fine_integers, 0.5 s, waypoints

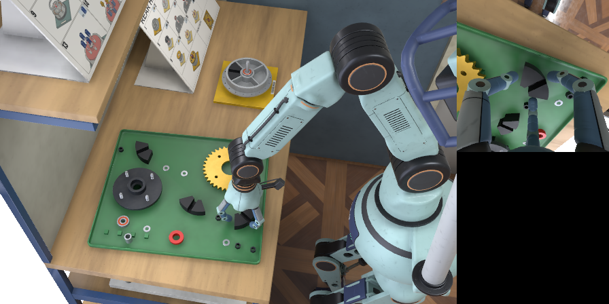R 362 94 27, -1 0 -100, 12 99 0, 56, tips 0 -36 147, 31 18 147, -32 18 147. Base. Camera 290 795 1255, 9 -59 -81, -98 -17 1
36171,9447,2656,-1895,-31255,52,5645,0,-3614,14667,3115,1784,14702,-3173,1830,14667,0,0,0

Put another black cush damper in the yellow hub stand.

36163,9440,2694,-1896,-31262,49,4420,0,-2909,14666,2445,1385,14703,-2589,1482,14667,-3,7,0
